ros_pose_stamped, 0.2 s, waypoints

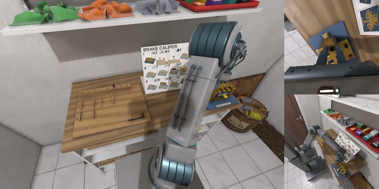R 376 -412 113, 0 0 -100, 92 -38 0, 22. Base. Head -15 49. Camera -1 129 610, 64 -17 -75, -26 -96 0
pose: {position: {x: 0.3758, y: -0.4123, z: 0.1128}, orientation: {x: 0.831, y: 0.556, z: -0.002, w: 0.000}}
gripper: {position: 0.0224}
base: {forward: 0.0000, left: 0.0000, turn_left: 0.000}
head: {pan: -0.266, tilt: 0.848}

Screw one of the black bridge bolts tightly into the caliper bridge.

pose: {position: {x: 0.3758, y: -0.4124, z: 0.1127}, orientation: {x: 0.831, y: 0.556, z: -0.002, w: 0.000}}
gripper: {position: 0.0004}
base: {forward: 0.0001, left: 0.0001, turn_left: 0.000}
head: {pan: -0.263, tilt: 0.848}
